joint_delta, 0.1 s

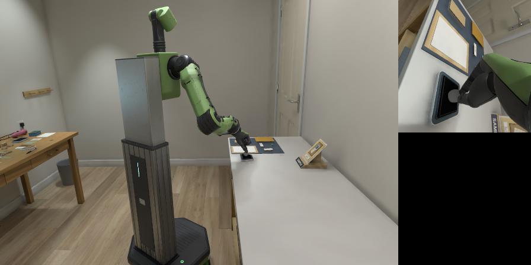R joints -32 40 119 -49 13, 338 -364 49, 8 -42 -90, 98 19 0, 0, tips 14 36 125, 17 50 125, 6 44 66, -10 42 58. Torso joints 787. Base. Camera -898 -1046 561, 74 62 -27, 63 -77 -4

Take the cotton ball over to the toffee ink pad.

R499499500501499522t501484499i498524501m500500506r500499506 B500500500
